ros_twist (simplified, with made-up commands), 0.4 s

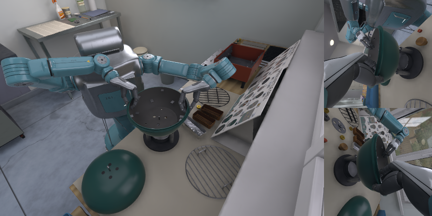R 463 52 999, 50 -13 -86, 49 86 15, 0, tips 15 40 124, 24 54 125, 5 55 125. L 590 271 997, 36 -38 -85, 50 85 -16, 0, tips 14 -40 124, 23 -54 125, 4 -54 126. Base. Camera 1033 8 1492, -69 23 -68, 37 93 -5

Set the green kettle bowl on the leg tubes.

right_twist: {linear: {x: -0.006, y: 0.009, z: -0.051}, angular: {x: -0.05, y: -0.08, z: 0.01}}
right_gripper: {position: 0.000}
right_thumb: {thumb_x: 0.000, thumb_y: 0.000, thumb_z: 0.000}
right_index: {index_x: 0.000, index_y: 0.000, index_z: 0.000}
right_middle: {middle_x: 0.000, middle_y: 0.000, middle_z: 0.000}
left_twist: {linear: {x: -0.010, y: 0.009, z: -0.052}, angular: {x: -0.05, y: -0.09, z: 0.00}}
left_gripper: {position: 0.000}
left_thumb: {thumb_x: 0.000, thumb_y: 0.000, thumb_z: 0.000}
left_index: {index_x: 0.000, index_y: 0.000, index_z: 0.000}
left_middle: {middle_x: 0.000, middle_y: 0.000, middle_z: 0.000}
cmd_vel: {linear: {x: 0.000, y: 0.000}, angular: {z: 0.000}}
